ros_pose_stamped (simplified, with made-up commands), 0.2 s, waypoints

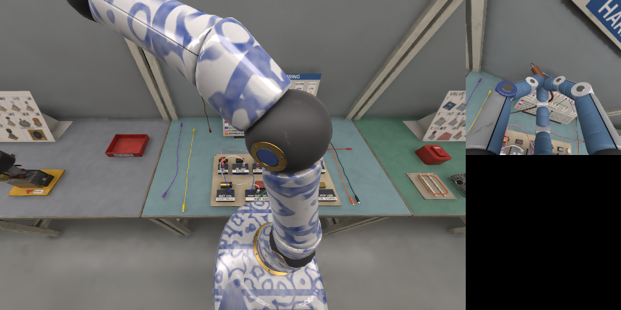R 553 323 634, 93 -8 -37, -5 -100 8, 0, tips 0 -8 147, 3 6 143, -9 3 145. Base. Head 0 55. Camera 12 151 770, 57 0 -82, 0 -100 0
pose: {position: {x: 0.5534, y: 0.3234, z: 0.6338}, orientation: {x: 0.827, y: 0.002, z: 0.560, w: 0.050}}
gripper: {position: 0.0003}
thumb: {thumb_x: 0.0000, thumb_y: -0.0081, thumb_z: 0.1471}
index: {index_x: 0.0035, index_y: 0.0062, index_z: 0.1435}
middle: {middle_x: -0.0086, middle_y: 0.0034, middle_z: 0.1454}
base: {forward: 0.0000, left: 0.0000, turn_left: 0.000}
head: {pan: 0.000, tilt: 0.960}

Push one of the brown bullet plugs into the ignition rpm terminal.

pose: {position: {x: 0.5534, y: 0.3234, z: 0.6338}, orientation: {x: 0.827, y: 0.003, z: 0.560, w: 0.050}}
gripper: {position: 0.0010}
thumb: {thumb_x: 0.0000, thumb_y: -0.0072, thumb_z: 0.1466}
index: {index_x: -0.0108, index_y: 0.0006, index_z: 0.1336}
middle: {middle_x: 0.0060, middle_y: 0.0027, middle_z: 0.1381}
base: {forward: 0.0000, left: -0.0003, turn_left: 0.000}
